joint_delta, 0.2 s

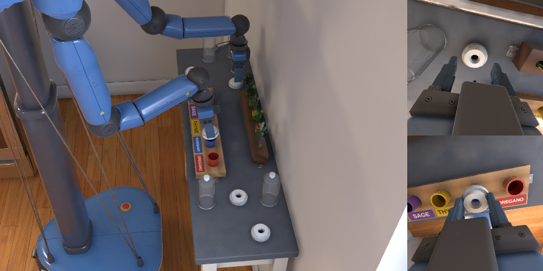R joints -24 0 102 -4 -94 24, 444 -70 950, 17 0 -99, 0 -100 0, 46. L joints 7 27 59 0 -86 -7, 586 280 907, 0 0 -100, 1 -100 0, 66. Torso joints 834. Base. Camera 309 -1296 2147, 7 71 -71, 100 -9 0

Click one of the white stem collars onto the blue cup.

R499494487500519502490 L501510449500540499500 B500500500
